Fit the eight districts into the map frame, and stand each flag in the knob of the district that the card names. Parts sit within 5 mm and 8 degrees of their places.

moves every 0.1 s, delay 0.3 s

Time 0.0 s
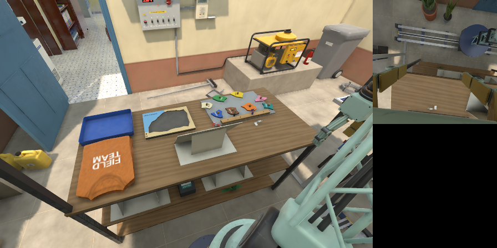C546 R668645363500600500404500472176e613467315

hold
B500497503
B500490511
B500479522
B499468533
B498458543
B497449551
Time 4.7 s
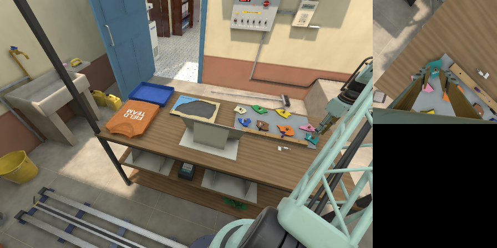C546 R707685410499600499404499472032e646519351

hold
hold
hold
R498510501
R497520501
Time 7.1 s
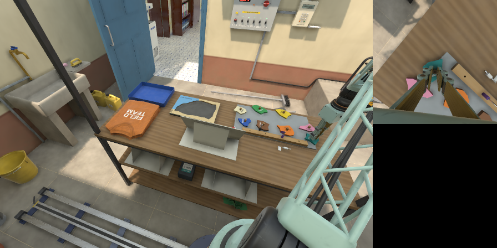C546 R706696410500600500404500472014e648525354

R456473516499507500500
R450479517499508501500
R447486517499509502500
R447488518499509502500
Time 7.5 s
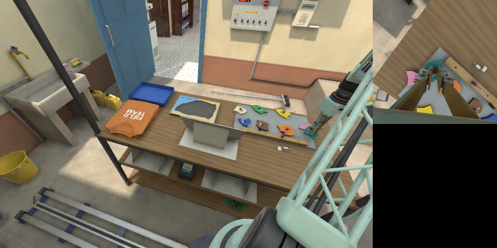C546 R697683414501600501403501476014e641515353

R447491519500509502500
R446493519500509502500
R445495518500509502500
R445496519500509501500
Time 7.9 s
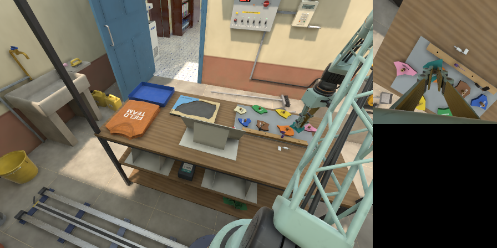C546 R675677421501600500401501489014e627506358

R446497518500509501500
R446497519500509502500
R446499518500509502500
R445499518500509502500
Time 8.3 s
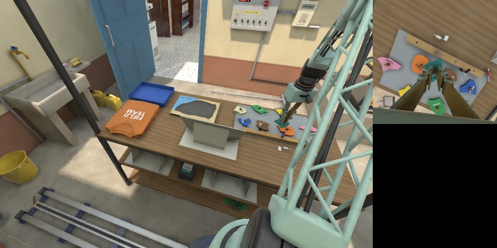C546 R653675429502600500400502503014e613501363

R445499518500509501500
R446499518500509501500
R446500519500509502500
R446501518501509502500
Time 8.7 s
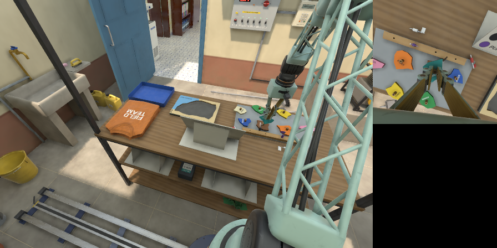C546 R630674437501600500401501516014e599499368

R446502518501509502500
R446502518501509501500
R446502519500509501500
R445502518500509501500
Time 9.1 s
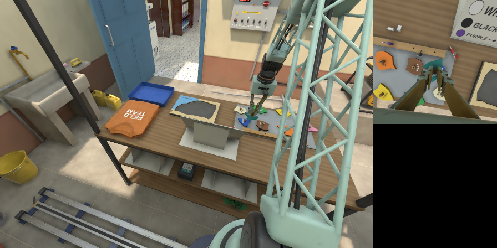C546 R608675445501600500404501529014e585498374

R445503518501509502500
R446503519501509502500
R446504519501509502500
R446505518501509501500
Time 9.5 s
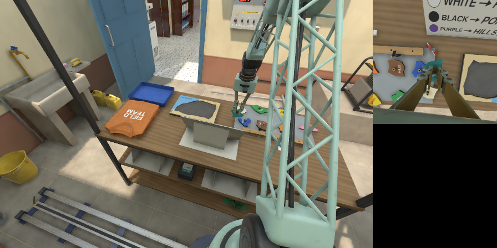C546 R585675453501600499409502542014e571500379

R446505518501508501500
R446505518501508501500
R446506518501509501500
R447506518501509501500
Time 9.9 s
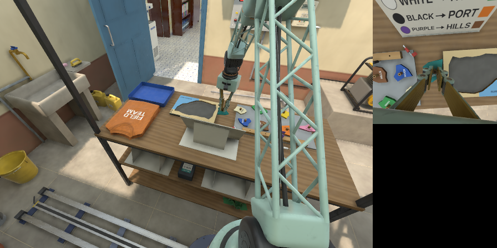C546 R562677461501600499416501554014e557503383

R447506519501509501500
R446507518501509502500
R446509518501509502500
R447510518501508501500
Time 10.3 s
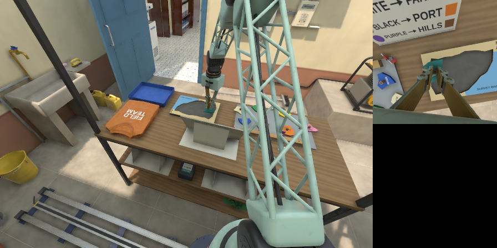C546 R543679468502600499422502563014e543508388

R451511517501507501500
R458512514502505501500
R471511510
R483510506
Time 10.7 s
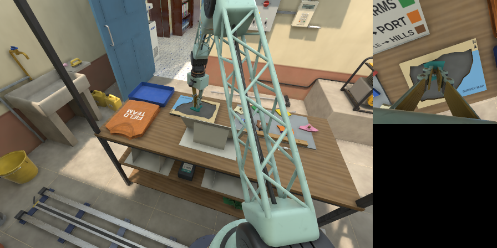C546 R518683476501600498432502573013e529516392

R493506502
hold
R501499500500500501500
hold
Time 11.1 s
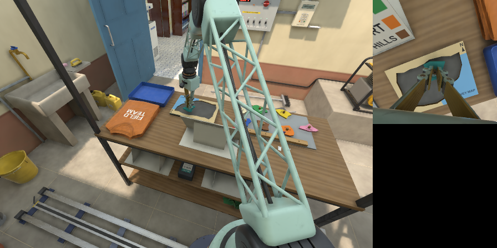C546 R507687480501600500435501576013e521523395

hold
hold
hold
R499501499500493500500
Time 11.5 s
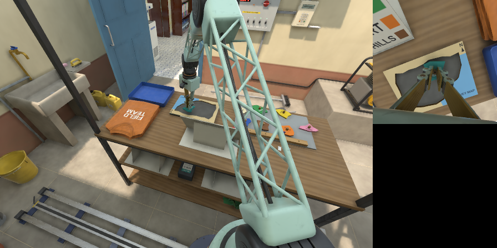C546 R507688480500600500434500576013e521523395

R499502498500486500500
R499503497500483500500
R499503497500485500500
R499502498500491500500
hold
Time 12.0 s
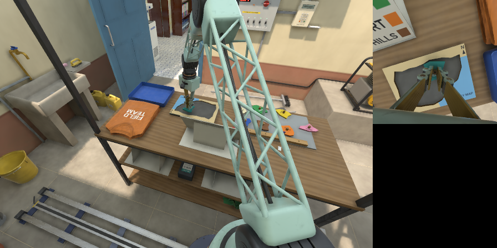C546 R507688480500600500430500571013e521523395

hold
hold
hold
hold
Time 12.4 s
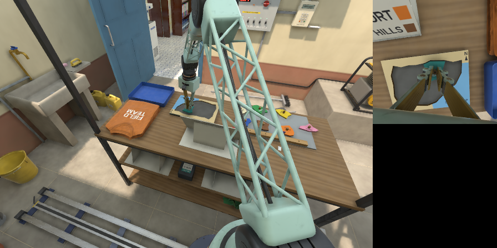C546 R506689479500600500418500558013e521523395

hold
R500506500
R500511500
R500513500
R500510500
R500508500
R500509500
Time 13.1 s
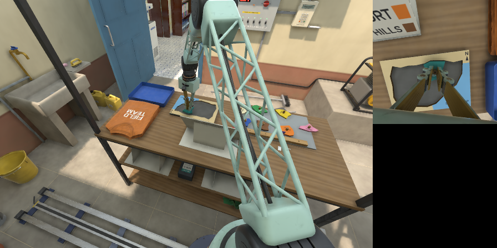C546 R506691479500600500418500558013e521524396

R500506500
R500504500
hold
hold
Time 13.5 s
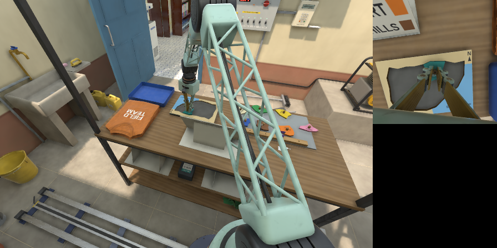C546 R506695479500600500418500558013e520527397

R500501500500499500518
hold
hold
hold
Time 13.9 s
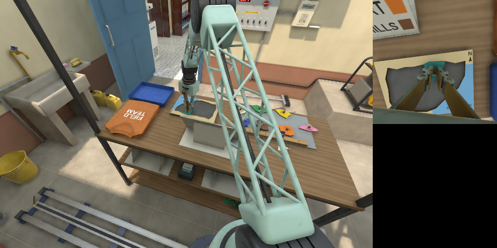C546 R506696479500600500418500558013e520528397

hold
hold
hold
hold
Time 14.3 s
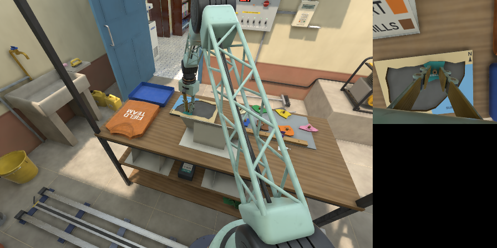C546 R506696479500600500418500557031e520528397

R501491500
R503480500
R512465500
R524460500500499500500
R539464500500498500500
R548473499499497500500
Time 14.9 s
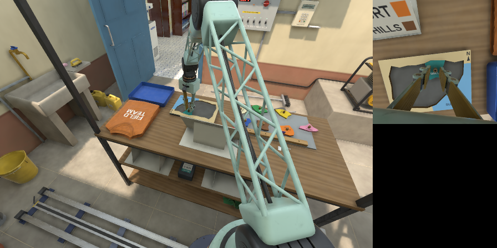C546 R507690479500600500418500557032e521525396

R554483499499497500500
R555487500499497500500
R556490499499497499500
R556493500499496499500
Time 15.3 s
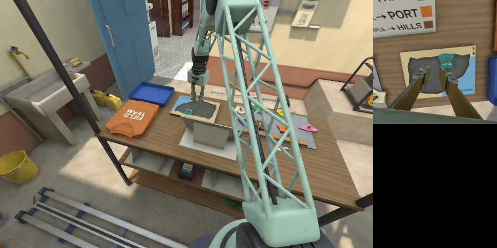C546 R524677479500600501416499554032e530514391

R556494499499496499500
R557496499499497499500
R557498499500497499500
R557499499500497499500
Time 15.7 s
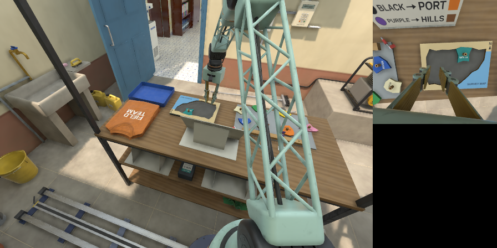C546 R547673478499600500413499550032e545510389

R557500500500496498500
R557501500500496498500
R556502500500497499500
R557502499500497499500
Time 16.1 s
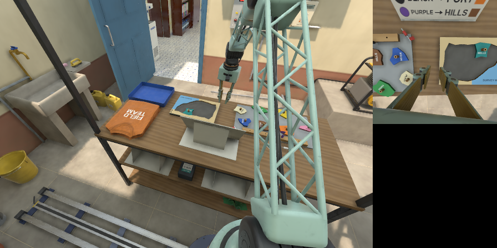C546 R571672477499600500411499546032e559510388

R557503499500497499500
R557504499500497499500
R556505499500497498500
R556505500501496498500
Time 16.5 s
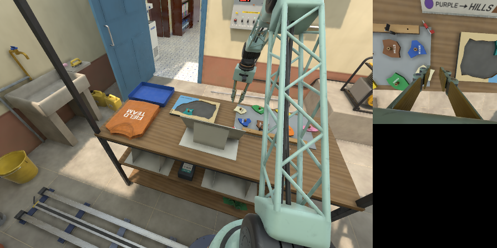C546 R594673477499600500409499541032e573513388

R556505499501496499500
R557506499501497499500
R556508500500497499500
R555508499500497498500
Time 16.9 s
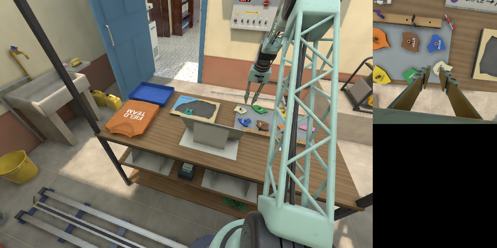C546 R618674476499600500407499536032e587518387

R556509499501497498500
R556509499501497498500
R556509500501497499500
R555511500501496499500
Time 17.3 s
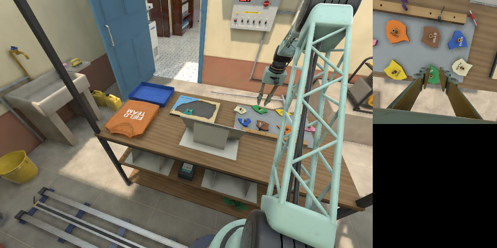C546 R641677475499600499405499532032e601525387

R556513499501496498500
R555513499501497498500
R550515500501498499500
R543516500
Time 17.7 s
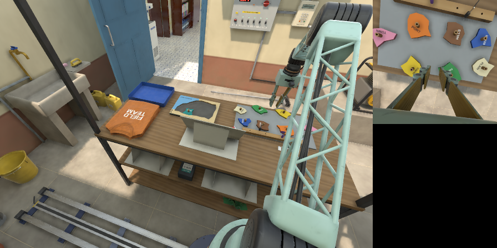C546 R665681475498600499403499526032e615536386

R529515501501499498500
R516512501
R506507501
hold
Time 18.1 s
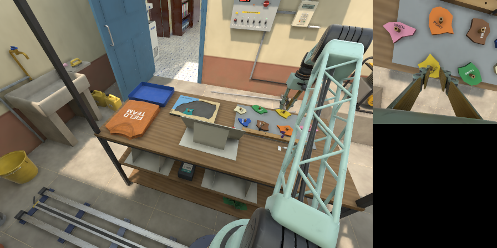C546 R685687474498600499403498524032e627550385

hold
hold
hold
R499507500
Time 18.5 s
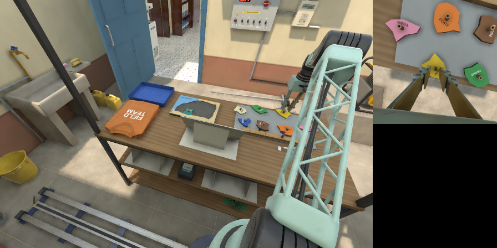C546 R687690474500600500403500523032e630554385

R498514499
R498517499
R499512500
hold
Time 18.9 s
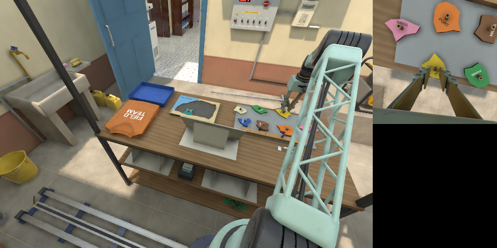C546 R687691474500600500403500523032e630554385

R500501500
hold
R500500500
R500500500500500500468
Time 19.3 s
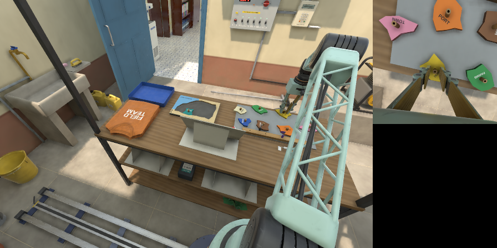C546 R687696474500600500403500523032e630557386

R500500500
hold
hold
hold
hold
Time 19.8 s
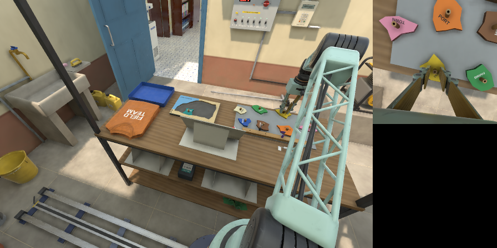C546 R687696474500600500403500523031e630557386

hold
hold
R497489500
R492479501500501500500
R475473502500503500500
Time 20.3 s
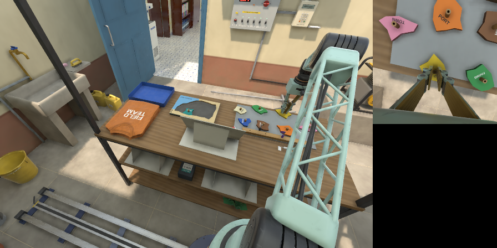C546 R687696474500600500403500523014e630557386

R458479503499505500500
R446484504499507500500
R443486504499509500500
R442490504499509501500
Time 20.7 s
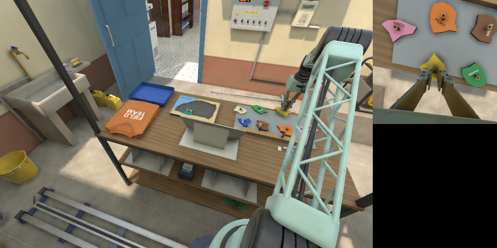C546 R682689474500600501403500525014e627549385

R442492504499509502500
R442494504499510502500
R442495504499510502500
R442496504499510501500
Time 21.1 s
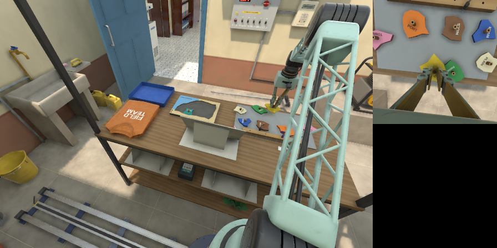C546 R659683476502600501407501536014e612535387

R442496504499510501500
R442496504499510501500
R442497504499509502500
R442498504500509502500
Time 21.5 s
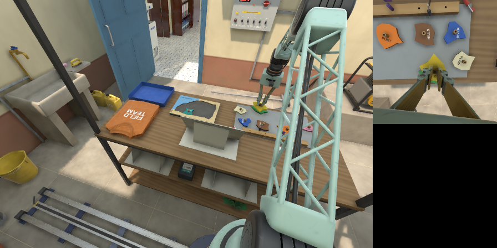C546 R635681478501600501413501550014e598527389

R442498504500510502500
R442498504500510501500
R442500504499509501500
R442500504499509501500
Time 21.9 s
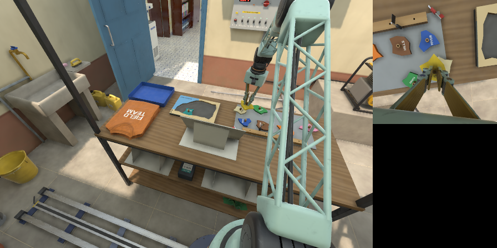C546 R611680480501600500421501561014e584522391

R442499504500510501500
R442500504500510501500
R441500503500509502500
R442501504500509502500
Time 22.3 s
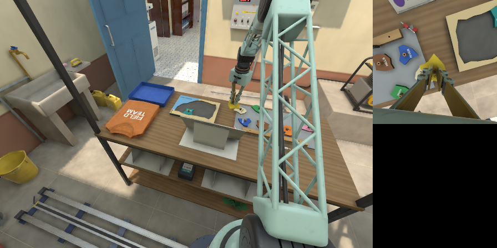C546 R587680483501600500431501572014e569520393

R442501504500510501500
R442501504500510501500
R442502504500509501500
R442502504501509501500
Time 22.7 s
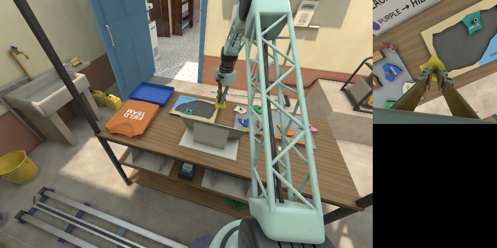C546 R562680484501600500442501581014e555519394

R442503504501510501500
R442504504500510501500
R442504504500509502500
R442506504500509502500
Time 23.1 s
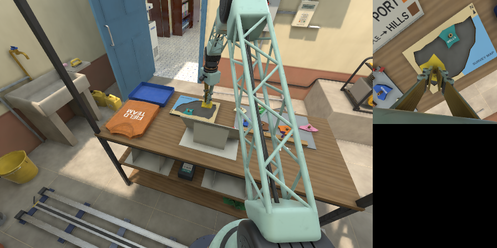C546 R538681486501600500454501589014e540521396

R443506504501509501500
R447508504501508501500
R453510504501505501500
R467510503
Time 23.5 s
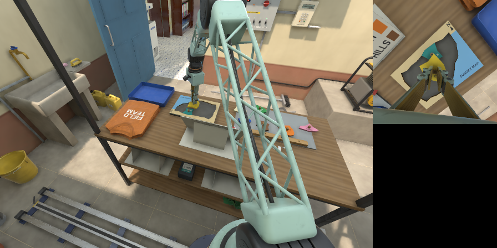C546 R517682488501600499466501594014e525525397

R481509501
R492506500
R498502500
hold
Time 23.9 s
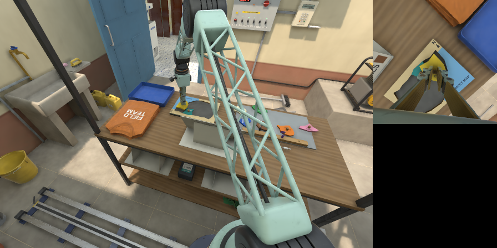C546 R495686490502600499475501597014e514531398

hold
hold
hold
hold
